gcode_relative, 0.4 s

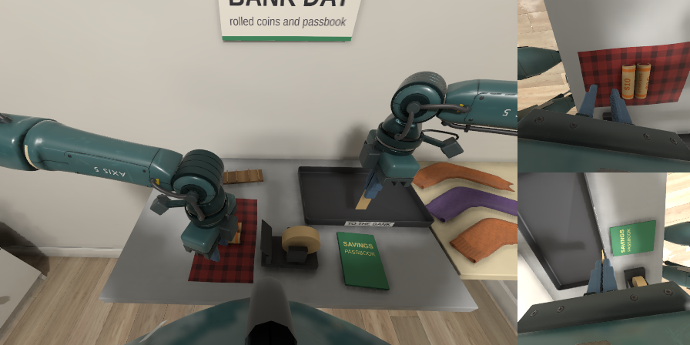R 432 -223 917, 0 0 -100, -100 0 0, 1. L 329 95 841, 0 0 -100, 95 -31 0, 25. Base. Camera 112 3 1268, 72 3 -69, 4 -100 0

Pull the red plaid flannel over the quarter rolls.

T1 G91 G1 X0.0 Y0.0 Z0.0 A0.0 B0.0 C0.0 S0.0
T2 G91 G1 X-22.1 Y0.8 Z-20.5 A0.1 B0.2 C14.6 S25.4
